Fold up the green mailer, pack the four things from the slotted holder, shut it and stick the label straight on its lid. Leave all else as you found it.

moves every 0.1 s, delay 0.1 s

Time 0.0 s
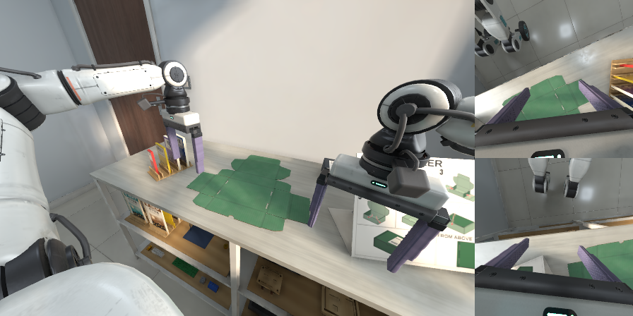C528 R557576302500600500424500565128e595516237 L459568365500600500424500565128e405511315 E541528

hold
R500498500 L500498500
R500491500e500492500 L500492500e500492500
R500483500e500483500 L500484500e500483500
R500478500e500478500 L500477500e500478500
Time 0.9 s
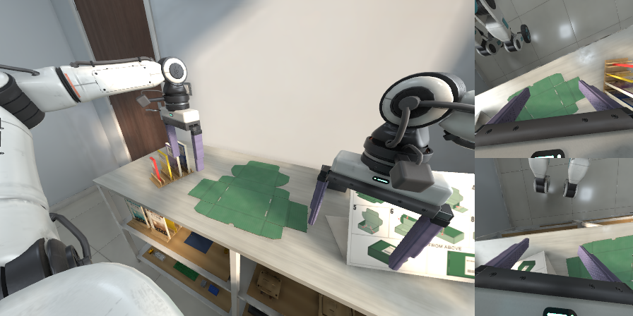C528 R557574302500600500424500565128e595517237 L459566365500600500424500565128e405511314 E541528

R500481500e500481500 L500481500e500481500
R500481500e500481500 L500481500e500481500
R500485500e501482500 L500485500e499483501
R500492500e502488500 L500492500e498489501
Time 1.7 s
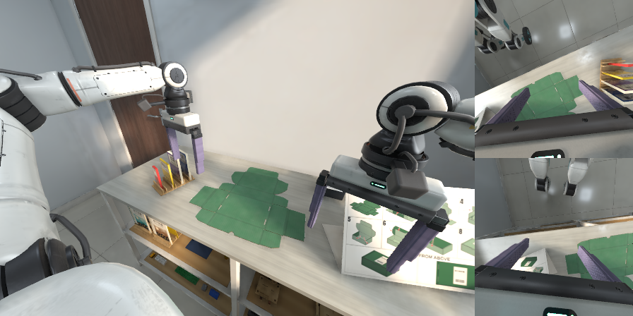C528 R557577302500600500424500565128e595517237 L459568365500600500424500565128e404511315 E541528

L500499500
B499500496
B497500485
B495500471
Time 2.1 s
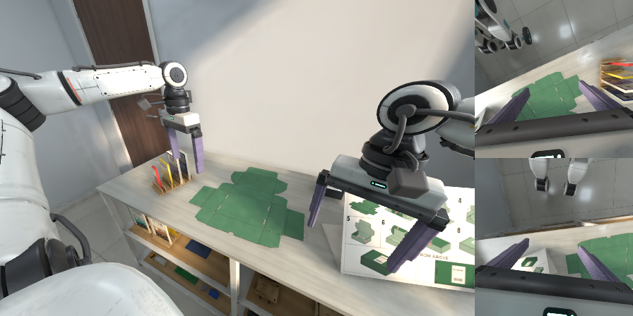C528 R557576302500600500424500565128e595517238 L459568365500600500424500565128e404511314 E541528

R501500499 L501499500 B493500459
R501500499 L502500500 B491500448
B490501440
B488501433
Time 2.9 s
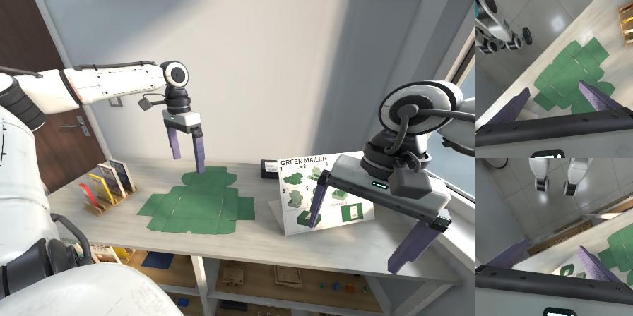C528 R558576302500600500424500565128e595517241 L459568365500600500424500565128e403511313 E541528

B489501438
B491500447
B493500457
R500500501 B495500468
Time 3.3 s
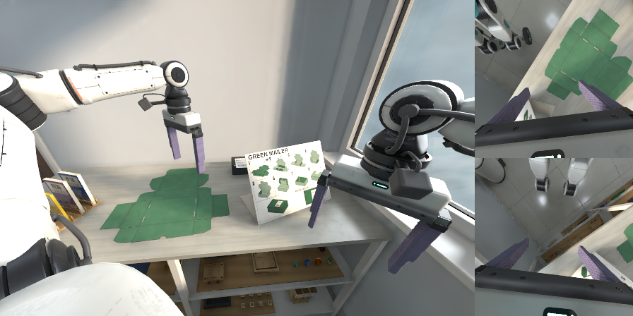C528 R558576302500600500424500565128e595517239 L459568365500600500424500565128e404511314 E541528

B496500481
R499500501 L498500500 B497500494
B489500500
R499500500 B475500501
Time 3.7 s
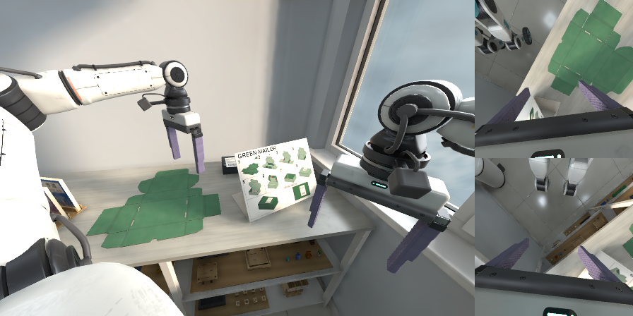C528 R557576302500600500424500565128e595517237 L459568365500600500424500565128e405511315 E541528

B460500500
B450500500
B446500500
B449500500
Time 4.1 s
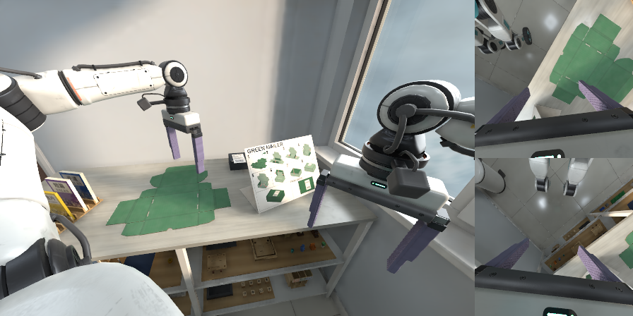C528 R557576302500600500424500565128e597517240 L459568365500600500424500565128e407511317 E541528

B457500500
B469500500
B484500500
B496500503
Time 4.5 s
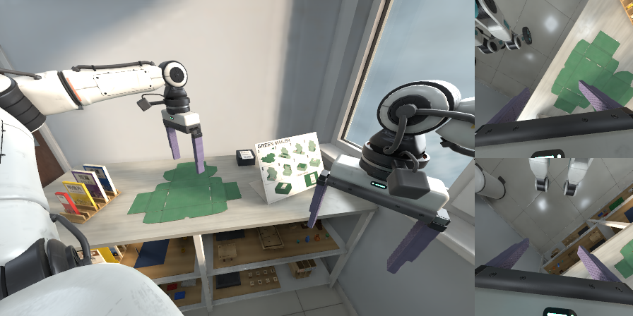C528 R558576302500600500424500565128e596517238 L459568365500600500424500565128e406511316 E541528

B501500510
B500500521
R498499500 L498500499 B498500532
B496500542
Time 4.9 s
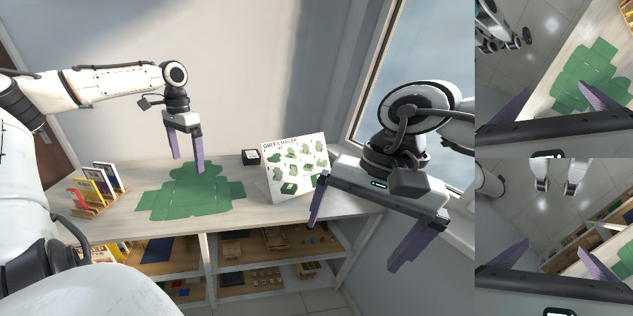C528 R557576302500600500424500565128e595517236 L459568365500600500424500565128e406511316 E541528

B495500551
L499500500 B495500558
B495500564
B494499569
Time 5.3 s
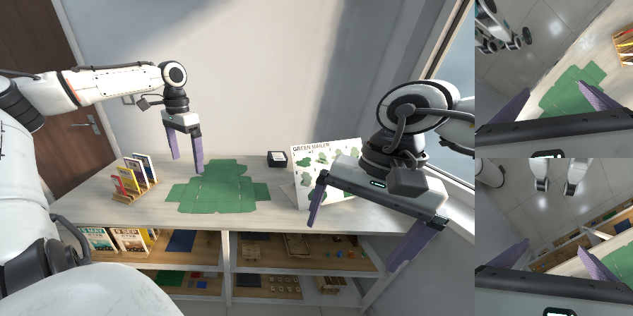C528 R557576302500600500424500565128e596517235 L459568365500600500424500565128e407512317 E541528

R499500501 B494499574
R499500500 B494500576
L499500500 B494500577
B494500576
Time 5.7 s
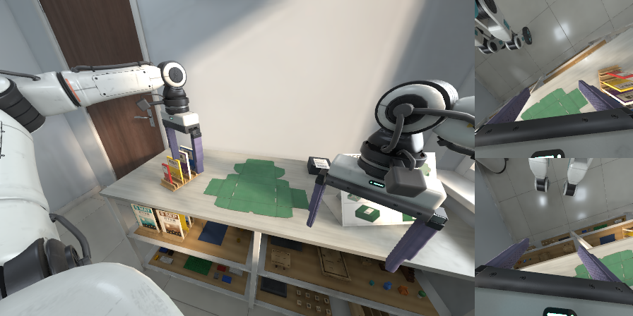C528 R557576302500600500424500565128e596517235 L459568365500600500424500565128e407512317 E541528

B494499574
B494499571
B494500566
B495500559
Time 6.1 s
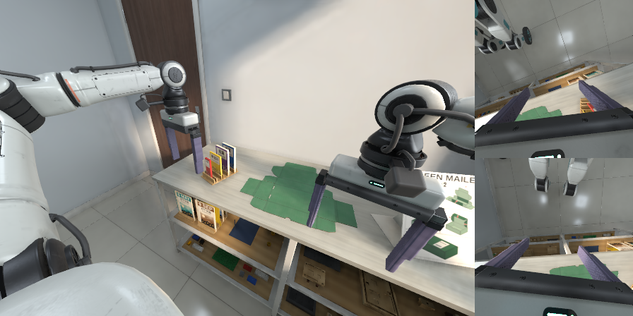C528 R557576302500600500424500565128e596517235 L458568365500600500424500565128e407512317 E541528

L501500500 B496500552
B497500544
R501500500 B498500534
R501500500 B498500524
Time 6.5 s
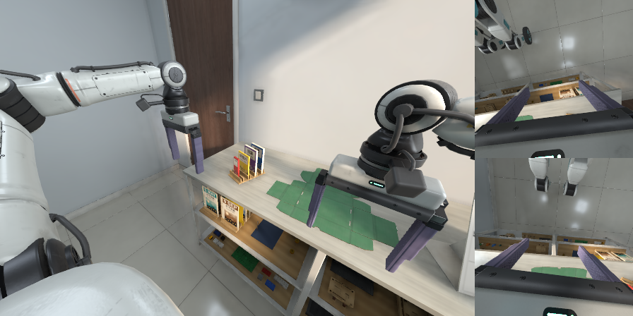C528 R557576302500600500424500565128e595517236 L459568365500600500424500565128e406512316 E541528

L501500500 B499500514
R501500499 L502500500 B502500504
B511500499
L501500501 B524500499
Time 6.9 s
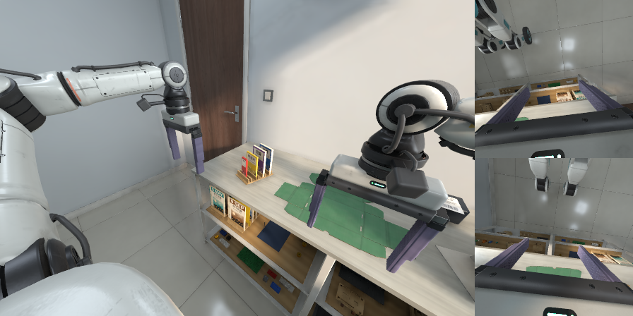C528 R557576302500600500424500565128e595517238 L459568365500600500424500565128e404512315 E541528

B538500500
B549500500
B555500499
B558500499
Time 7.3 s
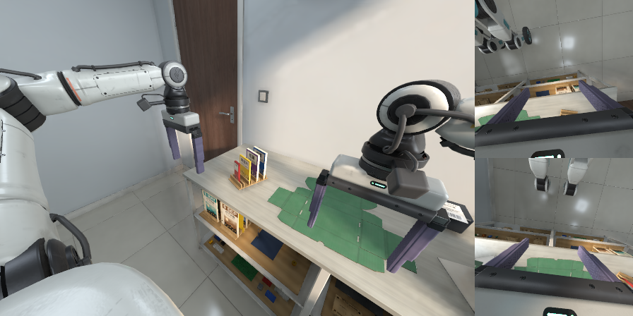C528 R557576302500600500424500565128e593517235 L459568365500600500424500565128e403511312 E541528

B557500500
B552500500
B544500499
B533500499
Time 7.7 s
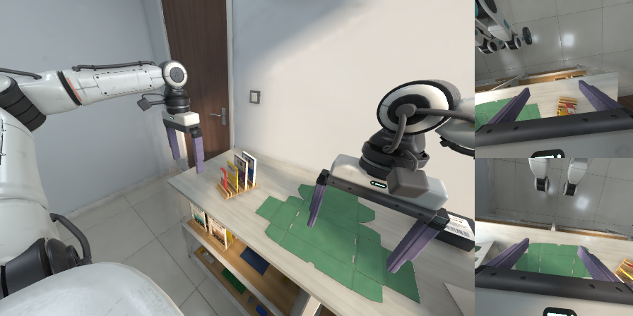C528 R557577302500600500424500565128e593516235 L459568365500600500424500565128e403511312 E541528

B519500500
B506500500
hold
hold
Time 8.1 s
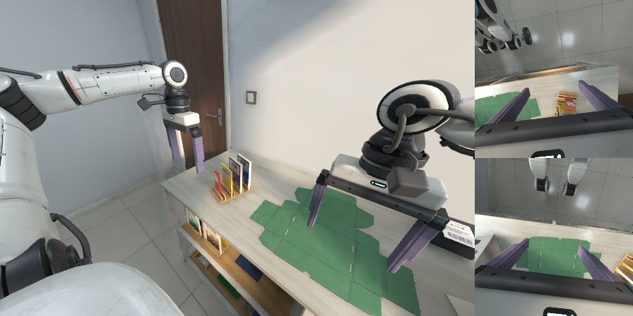C528 R557576302500600500424500565128e595517237 L459568365500600500424500565128e405511315 E541528

hold
hold
hold
hold
E496503
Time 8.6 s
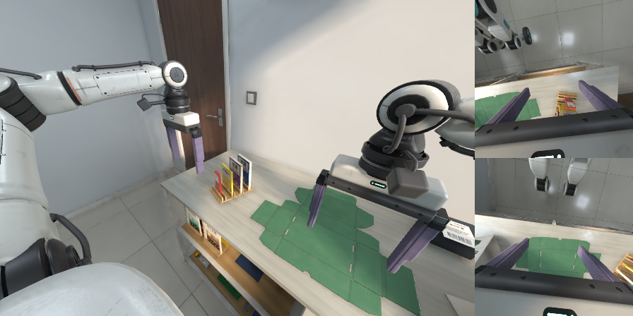C528 R557576302500600500424500565128e595517237 L459568365500600500424500565128e405511315 E541528

E476517
E445537
E416557
E403567
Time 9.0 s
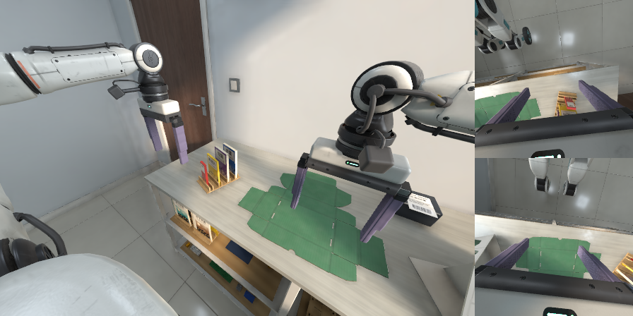C533 R546574309500600500416500554128e593514251 L440566359500600500416500554128e393509301 E533534

E410562
E437544
hold
hold
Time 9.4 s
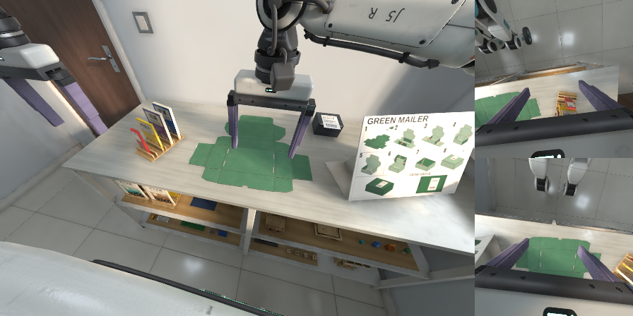C548 R515569322500600500402500521128e579509284 L399561331500600500402500521128e375504261 E513548

hold
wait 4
R499500499
R496501498499501502500
R492501496497502506500
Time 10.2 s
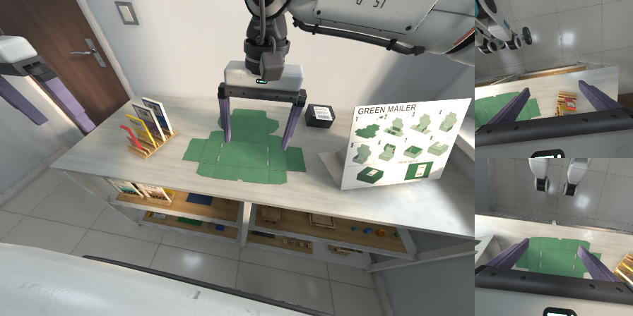C549 R513569323500600500402500519128e578509286 L396560329500600500402500518128e374504258 E511549

R487501493494504510500
R482500490492506513500
R477497488490508515500
R474493486488509518500
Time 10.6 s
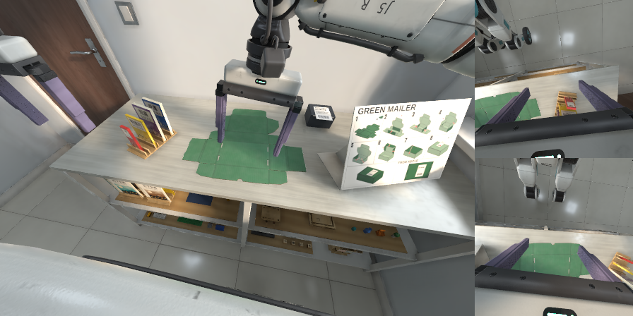C549 R507569320486599492404488525128e580513287 L396560329500600500402500518128e374504258 E511549

R471488486486511522500
R469481487482514525500
R470472490479516527500
R472463495476518528500e517527497
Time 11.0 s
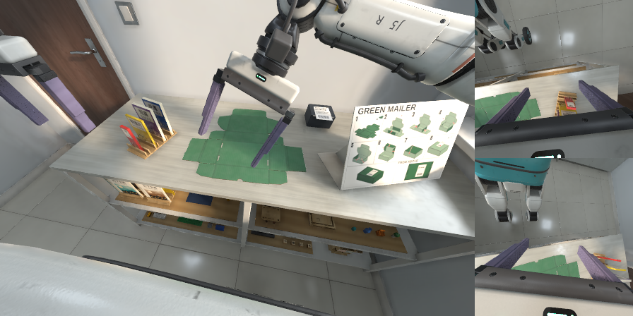C549 R494564314453585477418467546128e586522287 L396560329500600500402500518128e374504258 E511549

R476455501473520530500e520530494
R482448509469521531500
R488444516465522531500
R493446521463521529500
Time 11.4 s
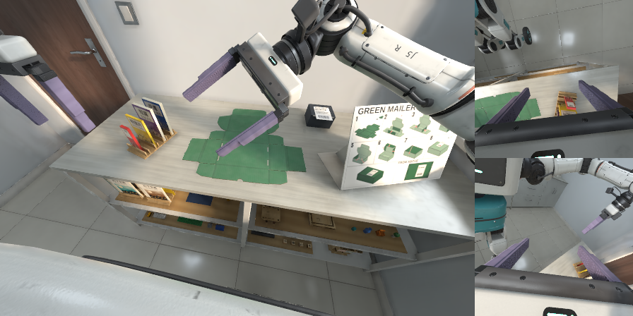C549 R483544314415543470454465582128e594536285 L396560329500600500402500519128e374504258 E511549

R497453524463519526500
R499462525462516523500
R499470523462514522500
R498477521462512520500
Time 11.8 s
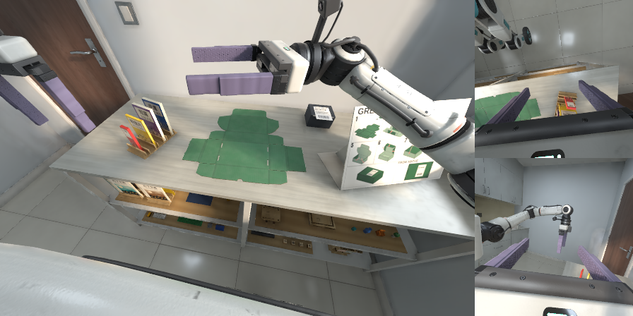C549 R482523324401493488488508599128e599550281 L396560329500600500402500518128e374504258 E511549

R498483519462509519500e499528491
R499488517462507519500e496529491
R501495516461506518500e496527491
R504500515460506519500
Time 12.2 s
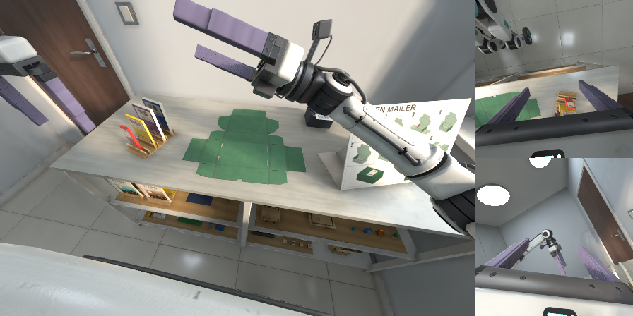C549 R481515333407466516492561579128e599562277 L396560329500600500402500518128e374504258 E511549

R506506514460505520500
R509513512460504520500
R511520510460504520500e495523488
R513525508460504520500
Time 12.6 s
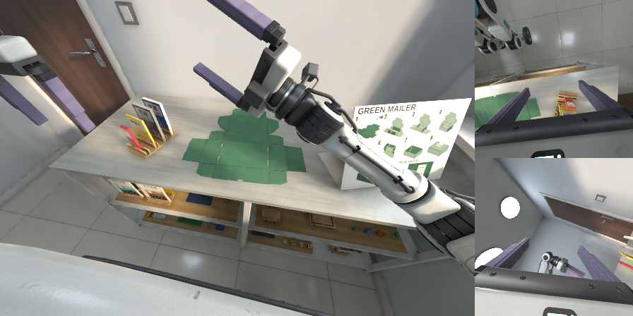C549 R484517339421461547472591530128e597573272 L396560329500600500402500518128e374504258 E511549

R516530505460505520500e494521486
R517536503460506520500e494521486
R518541501461507520500e493520487
R520545502463509519500e492519488
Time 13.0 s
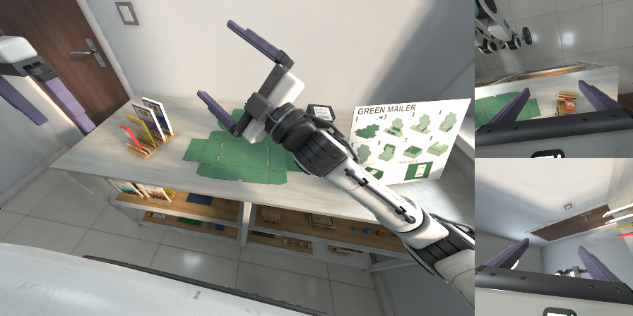C549 R490531342435477573445580476128e595582266 L396560329500600500402500518128e374504258 E511549

R524549505464512517500e491516489
R530553511465515516500e489514491
R538559522465520514500e485512495
R547564535466524511500
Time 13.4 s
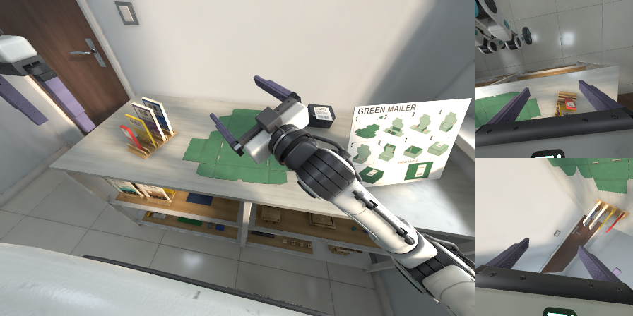C549 R501553344452507588421540454128e591590261 L396560329500600500402500518128e374504258 E511549

R550561541471524507500
R546552537477522503500e481501509
R540544529481519501500e482500510
R535540522483516501500e484499509
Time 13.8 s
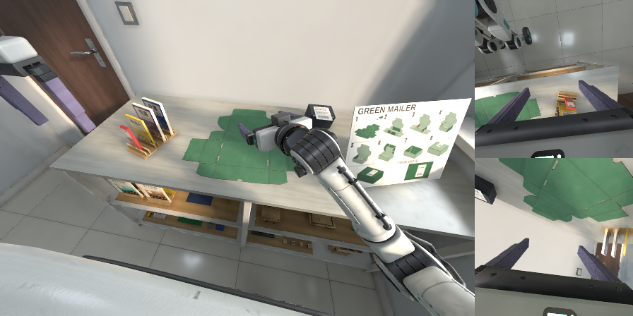C549 R522579360481543588404511474128e584592262 L396560329500600500402500518128e374504258 E511549

R530538516484514502500e486498508
R526536511485512502500e487498507
R522533506486511502500e489498506
R518530502487509502500e490498505
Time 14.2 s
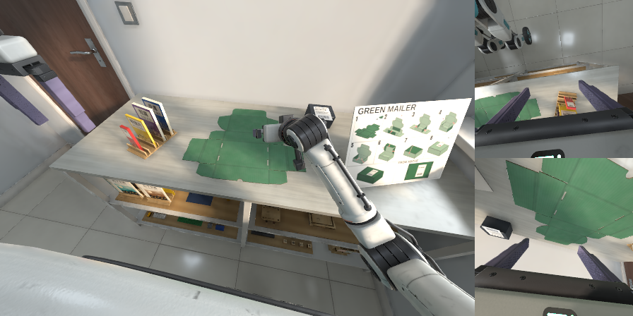C549 R536596368497564577400504493128e578592265 L396560329500600500402500518128e374504258 E511549

R515527499488508502500e491498504
R512523498490507502500e492499504
R509519497491506501500e493499503
R507516497493505501500
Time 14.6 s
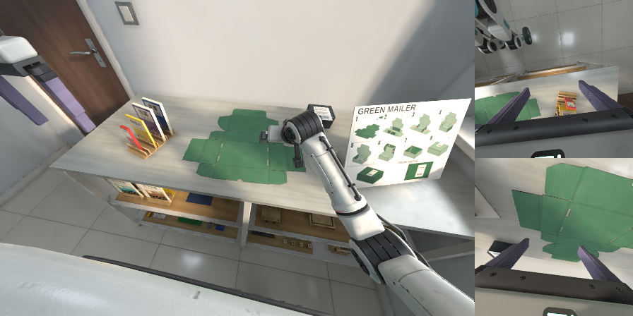C549 R543609368504577564400500506128e574591267 L396560329500600500402500518128e374504258 E511549

R506512497495503501500
R503508498496502501500
R501505499
hold
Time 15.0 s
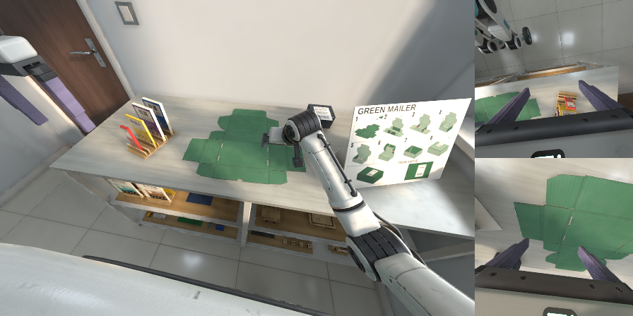C549 R545615367506583556401500511128e572591268 L396560329500600500402500518128e374504258 E511549

hold
hold
hold
L498502500500499500500
L494506500501497500500
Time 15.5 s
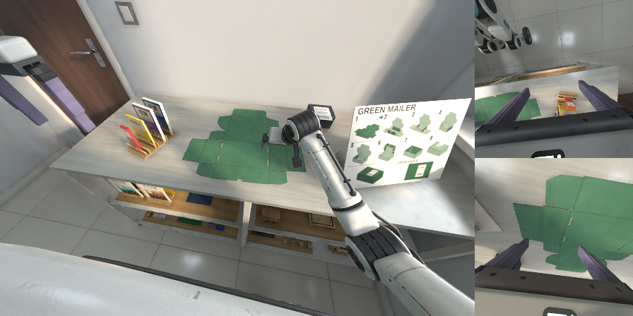C549 R545615366506583556401500511128e572591268 L396560329500600500402500518128e374504258 E511549

L490510501501494499500
L487514502501493499500e495509495
L485518502502491499500e493513493
L484522502502490499500e491520493
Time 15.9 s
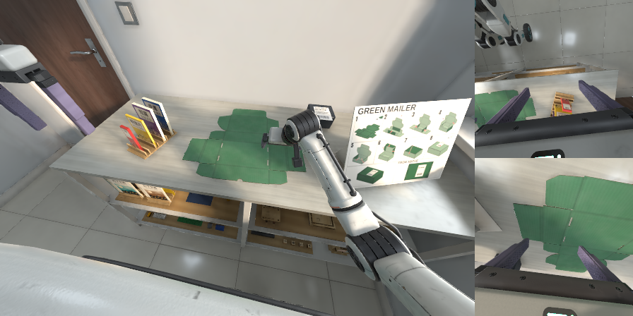C549 R545615366506583556401500511128e572591268 L392565329501600501401501511128e372507256 E511549

L484528502502489499500e491523494
L486534504502488499500
L490538505502489498500
L495542507502489498500e494532500
